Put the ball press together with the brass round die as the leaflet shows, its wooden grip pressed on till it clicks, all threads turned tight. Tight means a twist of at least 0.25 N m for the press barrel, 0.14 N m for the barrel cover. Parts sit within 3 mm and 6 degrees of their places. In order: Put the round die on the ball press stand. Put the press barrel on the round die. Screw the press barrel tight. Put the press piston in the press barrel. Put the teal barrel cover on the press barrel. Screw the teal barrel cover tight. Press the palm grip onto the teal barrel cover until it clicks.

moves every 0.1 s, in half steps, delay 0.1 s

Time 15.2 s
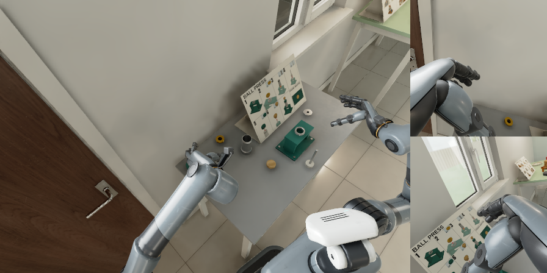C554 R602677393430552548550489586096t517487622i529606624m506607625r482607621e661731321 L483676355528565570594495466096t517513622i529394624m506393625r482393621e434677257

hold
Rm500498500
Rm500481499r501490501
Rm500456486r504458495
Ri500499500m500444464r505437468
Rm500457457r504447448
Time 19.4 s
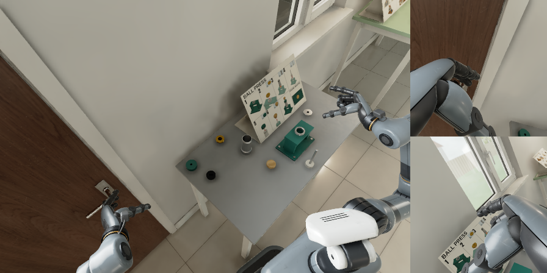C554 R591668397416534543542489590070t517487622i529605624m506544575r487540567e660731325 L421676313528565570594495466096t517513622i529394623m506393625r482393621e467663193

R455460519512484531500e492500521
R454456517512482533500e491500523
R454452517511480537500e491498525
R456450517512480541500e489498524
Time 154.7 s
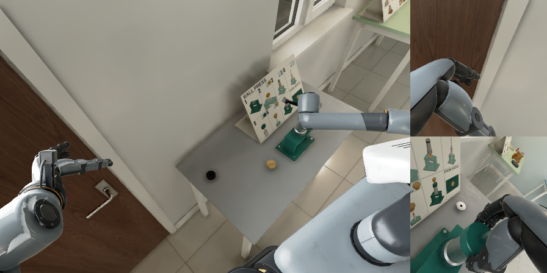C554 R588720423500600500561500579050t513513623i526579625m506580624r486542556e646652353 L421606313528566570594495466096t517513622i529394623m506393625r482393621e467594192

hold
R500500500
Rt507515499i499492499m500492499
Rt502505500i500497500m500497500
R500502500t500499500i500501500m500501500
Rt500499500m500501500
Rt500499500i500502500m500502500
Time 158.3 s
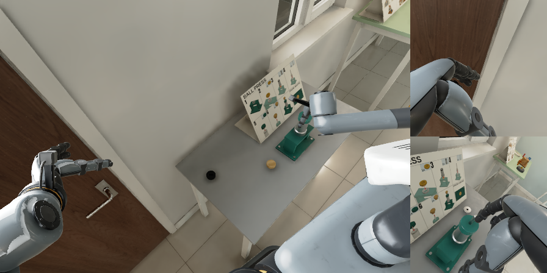C554 R577693402485599507556503583052t517498624i528590625m506544575r487540567e656636347 L421606313528565570594495466096t517513622i529394623m506393625r482393621e467594192

R483520474504496509500t500502500i500501500e506544479
R481526472504496509500t500504500i499494500m500500499r500500499e503608456
R484552470505494515500t500501500i500499500m500500499r500500501e506604440
R484582468508492520500t500505500i500496500r500500499
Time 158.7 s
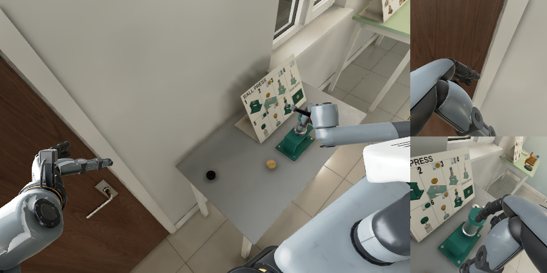C554 R573698396477597510553504585048t517501624i527590625m506544575r487540567e658647341 L421606314528566570594495466096t517513622i529394623m506393625r482393621e467593192

R487598475510490522500t500501500i500502500m500500501r500500501
R488604481509490524500m500500501
R490606488509490526500e507532448
R491606492509490526500t500499500e500534451
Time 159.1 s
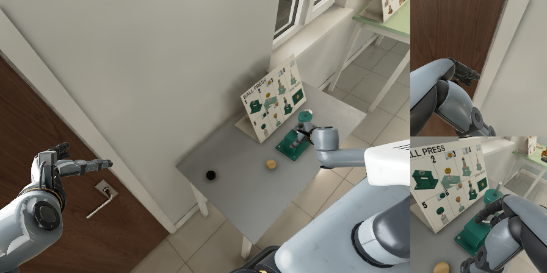C554 R569717390462591513546506588045t517504624i527589625m506544575r487540567e660658329 L421606313528565570594495466096t517513622i529394623m506393625r482393621e467594192

R493608493507490526500e492542449
R495608493507490526500e484552448
R497606495507488526500
R496600499505490524500
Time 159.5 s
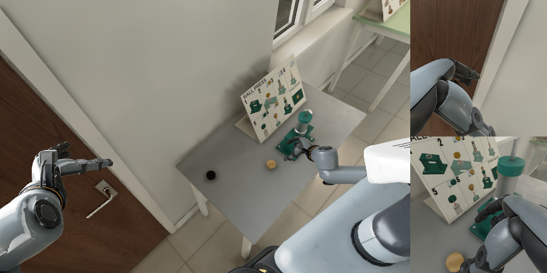C554 R567739389444582515538509592046t517503624i527589625m506544575r487540567e658668319 L421606313528566570594495466096t517513622i529394623m506393625r482393621e467594192

R494586501505492517500
R492564500501494513500
R494536501
hold
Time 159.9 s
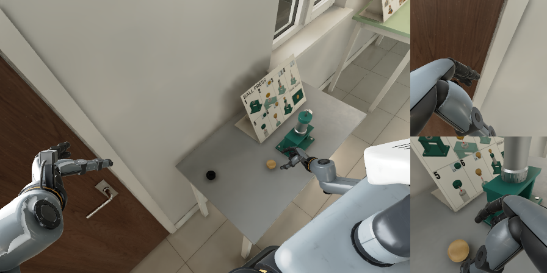C554 R565757389433573513530511595046t517503624i527589625m506544575r487540567e650680308 L421606313528566570594495466096t517513622i529394623m506393625r482393621e467594192

hold
hold
R489512502t500504500i500496500
R476526505
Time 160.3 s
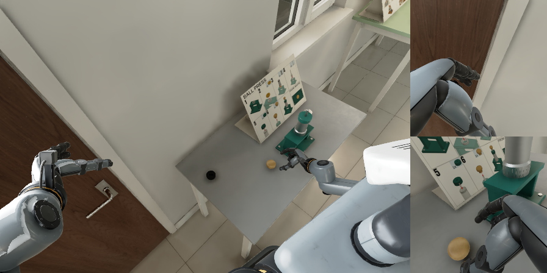C554 R565759389432572513530511595046t517503624i527589625m506544575r487540567e649681307 L421606313528565570594495466096t517513622i529394623m506393625r482393621e467594192

R470534508i500496500
R468536508t500503500i500496500
R470532506t500503500i500496500
R476524505i500496500
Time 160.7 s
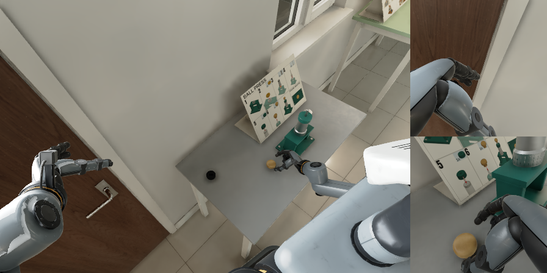C554 R559765390432572513530511595040t517507624i527585625m506544575r487540567e641687308 L421606313528566570594495466096t517513622i529394623m506393625r482393621e467594192

R483518503t500502500i500495500
R489512502t500502500i500495500
R496506501t500503500i500495500
R498502502t500503500i500495500
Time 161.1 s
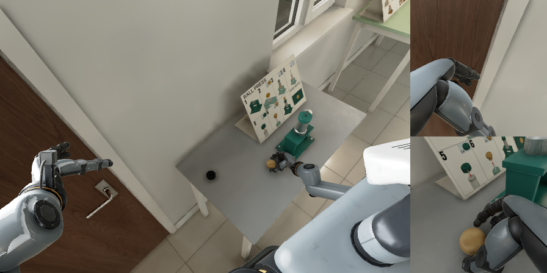C554 R555770391432573513530511595035t517510624i526579625m506544575r487540567e636691308 L421606313528565570594495466096t517513622i529394623m506393625r482393621e467594192

Rt500503500i500494500
Rt500503500i500494500
Rt500504500i500494500
Rt500499500i500499500
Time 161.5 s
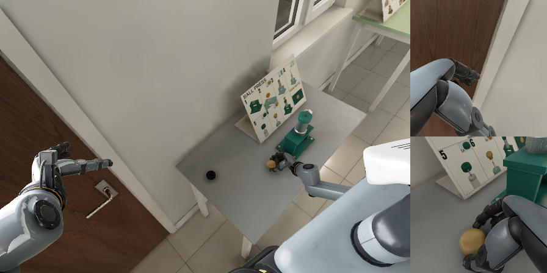C554 R554770391432573513530511595028t517513624i526573625m506544575r487540567e635691308 L421606313528565570594495466096t517513622i529394623m506393625r482393621e467594192

Rt500511499i499488497m500500498r500500498
Rt501524495i498477492m500500497r500500497
Rt503534491i498469487
Rt504533492i498471488m500500497r500500497
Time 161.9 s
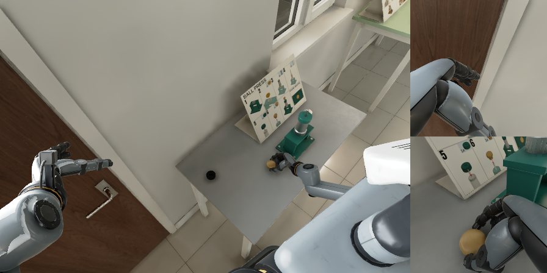C554 R554770391432573513530511595026t516514624i526570625m506544574r487540566e636691308 L421606313528565570594495466096t517513622i529394623m506393625r482393621e467594192

Rt505534491i497469487m500500497r500500497
Rt506533491m500500497r500500497
Rm500500497r500500497
hold
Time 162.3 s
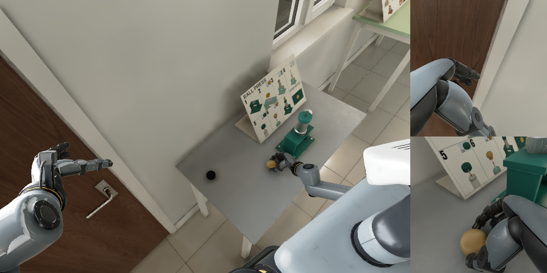C554 R554770391432572513530511595024t514516623i526569625m506544570r487540562e636691308 L421606313528565570594495466096t517513622i529394623m506393625r482393621e467594192

Rt507533491m500500497r500500497
hold
R500496500m500500497r500501498
R502470500502504500500
R502438502502508500500e535474509
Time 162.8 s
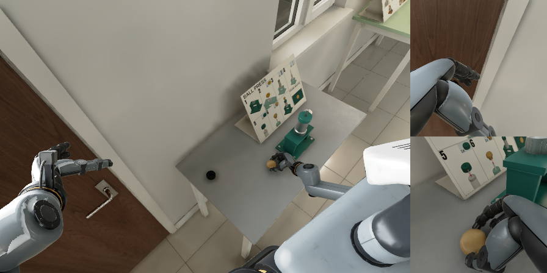C554 R555769391432573513531511594024t515516623i526569625m506544566r487541558e636691308 L421606313528565570594495466096t517513622i529394623m506393625r482393621e467594192

R507414504500516500500i497468487m500501498r500501499e544466513
R513400505498522500500e542468505
R523396509500526500500e535472497
R531398517500526500500e529474496
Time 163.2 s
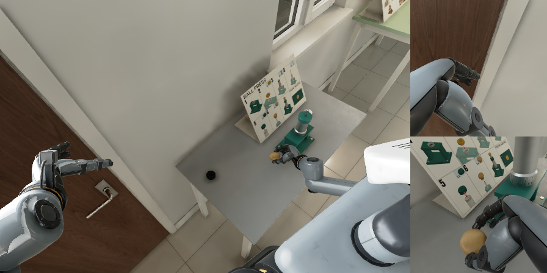C554 R557750393435572522543511590024t515516623i526570625m506545563r487542557e644685309 L421606313528565570594495466096t517513622i529394623m506393625r482393621e467594192

R538402522500526500500e526476495
R544404525500526500500e523478499
R551410529500526498500t508533491r500501499e521480498
R556412534500526498500e518482500
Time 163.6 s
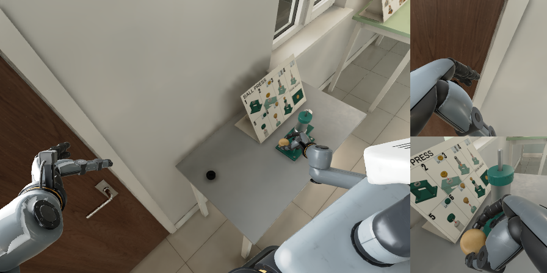C554 R566729397440572534559512580024t515516623i526570625m506545563r487542557e650679308 L421606313528565570594495466096t517513622i529394623m506393625r482393621e467594192

R560416535500526500500e516482501
R564418538502528500500e515484505
R566422538502528498500e511486506
R567422540500526498500e508488510
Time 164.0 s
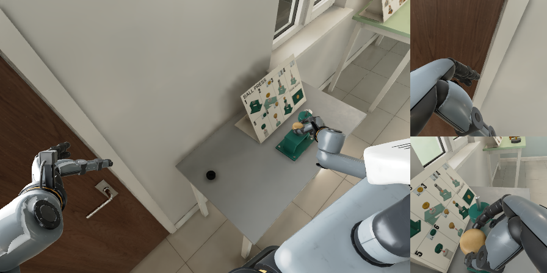C554 R579711405448572545574511567025t516516623i526570625m506545563r486543556e654675309 L421606313528565570594495466096t517513622i529394623m506393625r482393621e467594192

R567426540500526500500e506492511
R568436539500526500500e503494513
R558460535500522498500e500498510
R544484525500516498500e496502507
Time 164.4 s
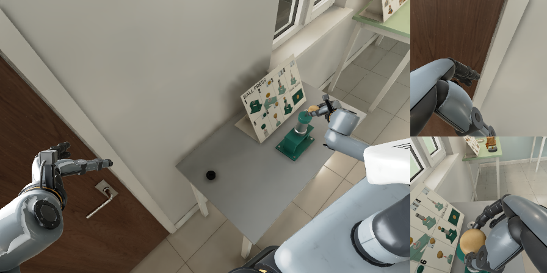C554 R594696413457572554584512552025t516516623i526570625m506545563r486543556e656673311 L421606313528565570594495466096t517513622i529394623m506393625r482393621e467594192

R525498515502510500500e497504504
R507500506502504500500
hold
hold
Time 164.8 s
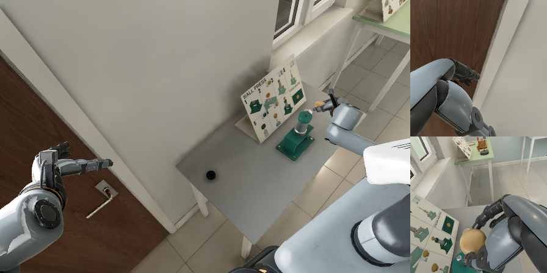C554 R598696416460572556587511547025t516516623i526570625m506545563r486543556e656673312 L421606313528566570594495466096t517513622i529394623m506393625r482393621e467594192

R483502511
R469506520
R466510524
R471512521
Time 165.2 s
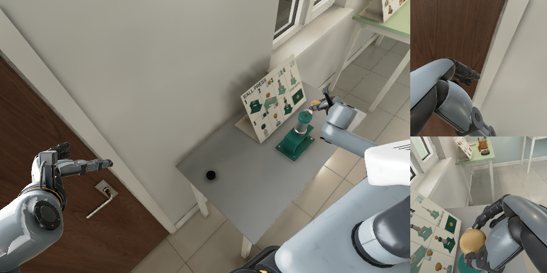C554 R594696419460572557587511547025t516516623i526570625m506545563r486543556e653675315 L421606313528565570594496466096t517513622i529394623m506393625r482393621e467594192

R481512512e489502522
R489512506
R496506501
hold
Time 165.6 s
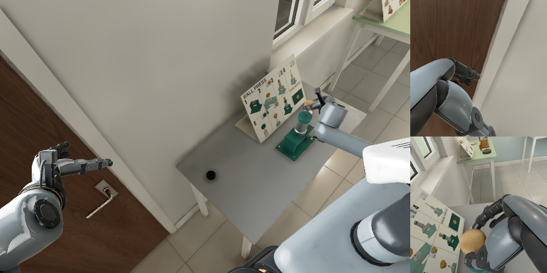C554 R590699422460572557587511547025t516516623i526570625m506545563r486543556e651676320 L421606313528565570594495466096t517513622i529394623m506393625r482393621e467594192

R500500500
hold
hold
R500504500
R502508500
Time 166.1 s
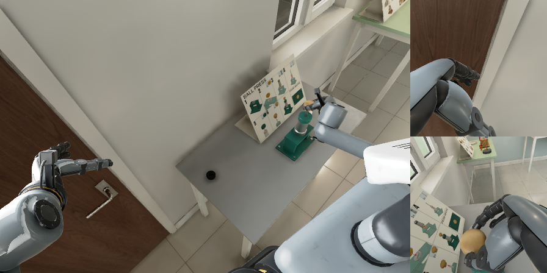C554 R590699422460572557587511547025t516516623i526570625m506545563r486543556e650677320 L421606313528565570594495466096t517513622i529394623m506393625r482393621e467594192

R502510500
R500510500
R500510500498500500500
R500512500
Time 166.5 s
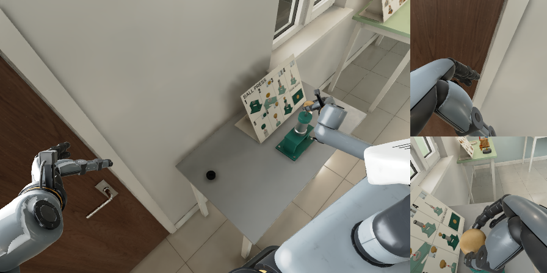C554 R590701422460572557587511547025t517516623i526570625m506545563r486543556e650677320 L421606313528565570594496466096t517513622i529394623m506393625r482393621e467594192

R500510502
R500510500
R500508500
R500508500
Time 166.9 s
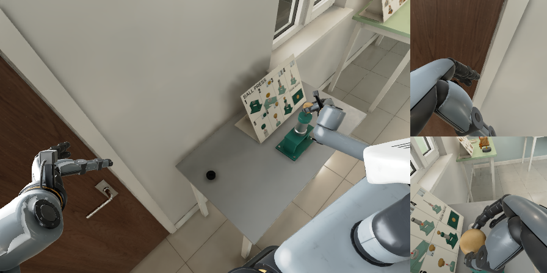C554 R590703422460573556587511547025t517516623i526570625m506545563r486543556e650677319 L421606313528565570594495466096t517513622i529394623m506393625r482393621e467594192

R500506500
hold
hold
hold
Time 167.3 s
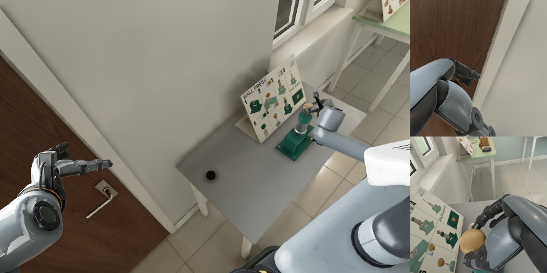C554 R590704422460573556587511547025t517515623i526570625m506545563r486543556e650678319 L421606313528565570594495466096t517513622i529394623m506393625r482393621e467594192

R500510502
R500514502
R500518500
R502522500
R502524502
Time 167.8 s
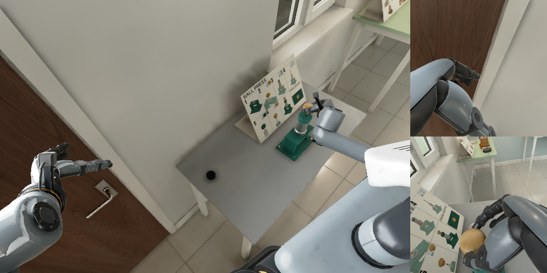C554 R590704422460572557587511547025t518515623i526570625m506545563r486543556e650678319 L421606313528565570594496466096t517513622i529394623m506393625r482393621e467594192

R501526504
R499526504t501533491
R499528504
hold
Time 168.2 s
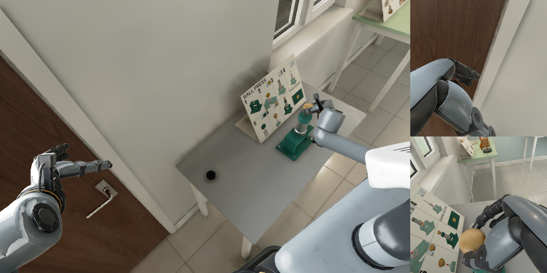C554 R590704421460571557587511548025t519515623i526570625m506545563r486543556e650678318 L421606312528565570594496466096t517513622i529394623m506393625r482393621e467594192

R501530504
hold
hold
R499522504e501498504
R500514502e503496507
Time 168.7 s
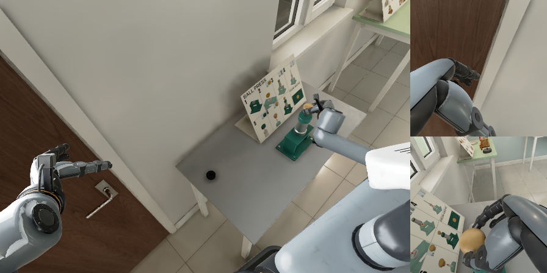C554 R590704421460571558587511547025t519515623i526570625m506545563r486543556e649678318 L421606312528565570594496466096t517513622i529394623m506393625r482393621e467594192

R499506504
R502502502
R500498502
R500496502
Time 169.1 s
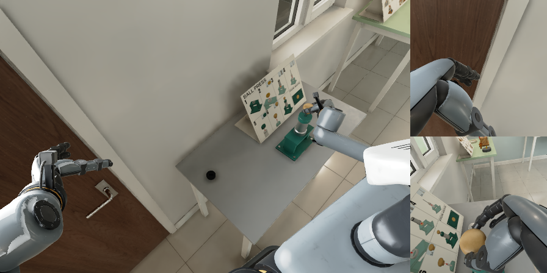C554 R590704422460572556587511547025t516516623i526570625m506545563r486543556e650678319 L421606313528565570594495466096t517513622i529394623m506393625r482393621e467594192

R500496500
hold
R502498500
Rt507533492
hold
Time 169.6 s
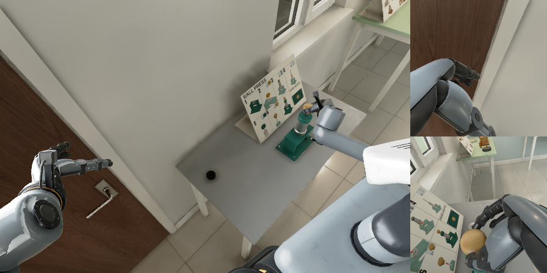C554 R590704422460573556587512547024t515516623i526570625m506545563r486543556e650678319 L421606313528565570594495466096t517513622i529394623m506393625r482393621e467594192

R500502500
R500506500
R500506500
R500508500
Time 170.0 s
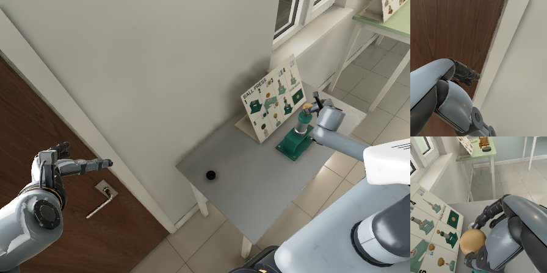C554 R590704422460573556587511547025t516516623i526570625m506545563r486543556e650678319 L421606313528565570594495466096t517513622i529394623m506393625r482393621e467594192

hold
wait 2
R500508500t503518497i499483495
Rt499500500i500499500
Rt500499500i500501500
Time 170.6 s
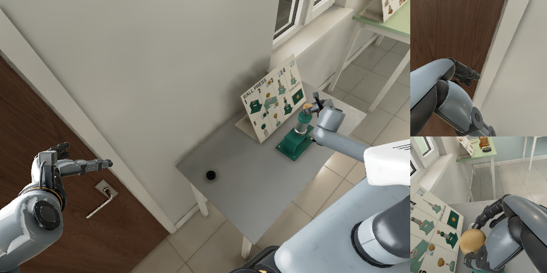C554 R590704422460572556587511547025t517515623i526570625m506545563r486543556e650678319 L421606313528565570594496466096t517513622i529394623m506393625r482393621e467594192

Rt500499500i500501500
Rt500499500i500502500
R500496500t500498500i500502500
R508476489t500494500i501510500m500499504r500499504
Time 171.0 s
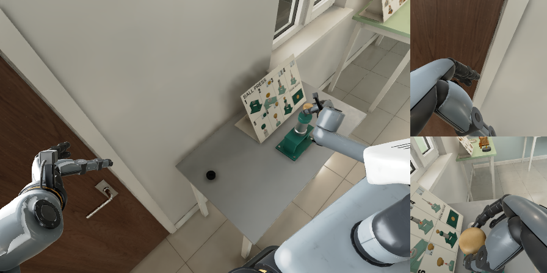C554 R590705422460573556588511547029t517513623i526573625m506545563r486543556e650678319 L421606313528566570594495466096t517513622i529394623m506393625r482393621e467594192

R519454479t500490500i501514500m500500506r500497506e519482486
R537446471t500487500i501517500m500500506r500498507e530472472
R556448469t500488500i501515500m500500506r500499506e532470456
R566470477t500493500m500500505r500500504e530472445
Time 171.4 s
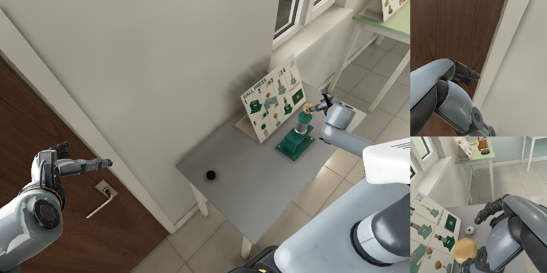C554 R596696417460573556587511547048t517501624i527589625m506544569r487540563e654675315 L421606313528565570594495466096t517513622i529394623m506393625r482393621e467594192

R568492486m500500505r500500503e524476444
R557502493m500500503e516482454
R540504496e508488469
R521502498e503494484
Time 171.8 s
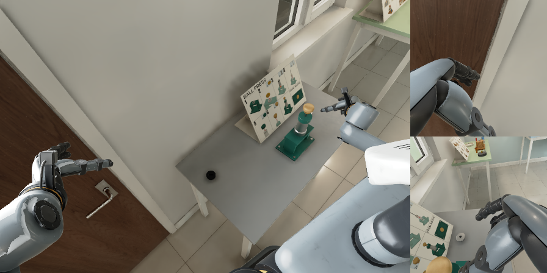C554 R609693414460573556587511547056t516497624i528595625m506544575r487540566e659669304 L421605313528565570594496466096t517513622i529394623m506393625r482393621e467594192

Re501498496
R500500500
hold
hold
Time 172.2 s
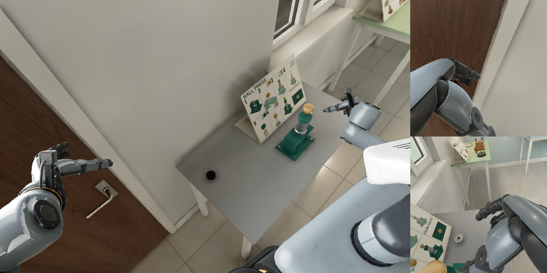C554 R611693414460573556587511547056t516497624i528595625m506544575r487540566e660668302 L421606313528565570594495466096t517513622i529394623m506393625r482393621e467594192

hold
hold
hold
hold
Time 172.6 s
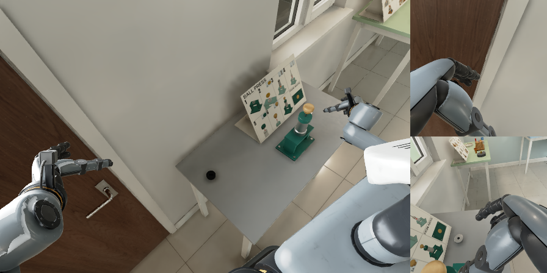C554 R611694414460573556587511547056t516497624i528595625m506544575r487540566e660668302 L421606313528565570594495466096t517513622i529394623m506393625r482393621e467594192

done
